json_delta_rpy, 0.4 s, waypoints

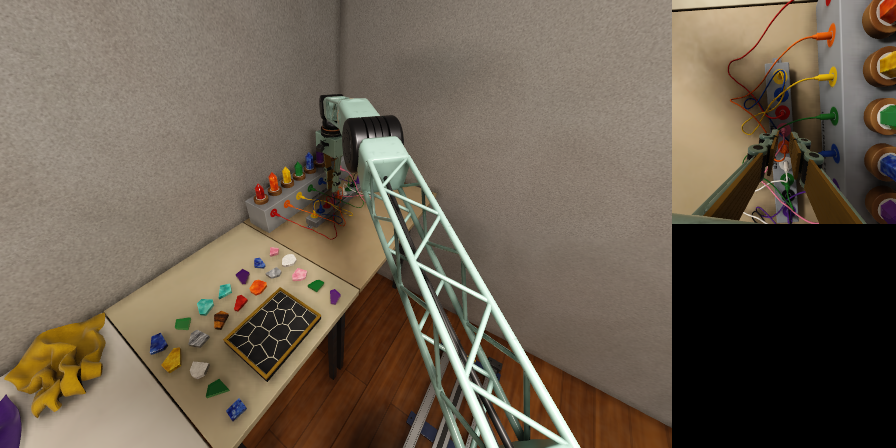R 1118 184 122, 0 0 -100, 77 64 0, 22. Base. Head -2 40. Camera 65 207 775, 77 -3 -64, -4 -100 0

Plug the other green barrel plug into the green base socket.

{"arm": {"position": {"x": -22.4, "y": -28.8, "z": 35.1}, "rotation": {"roll": 0.0, "pitch": 0.2, "yaw": 0.0}, "grip": 0.35}, "base": {"forward": 0.1, "left": -0.1, "turn_left": 0.0}}
